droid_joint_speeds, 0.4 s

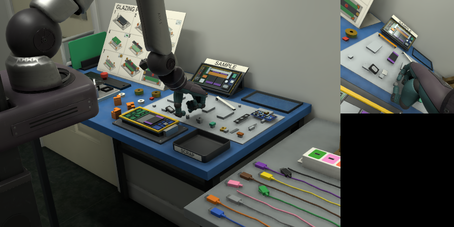R joints 1 56 3 117 -7 -28 2, 502 43 12, -3 4 -100, 99 10 -2, 7, tips 18 30 106, 18 61 108, 7 44 74, -10 40 66, -22 39 59. Torso joints 761. Base. Camera -308 -952 617, 54 73 -42, 78 -63 -8

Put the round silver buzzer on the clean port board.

[0.00, 0.04, 0.00, -0.02, 0.00, -0.02, 0.00, 0.94, 0.000, 0.000, 0.003, -0.001, 0.009, 0.004, 0.000, 0.000, 0.002, 0.000, 0.000, 0.004, 0.000, 0.000, 0.004, 0.000, 0.000, 0.000, 0.000]
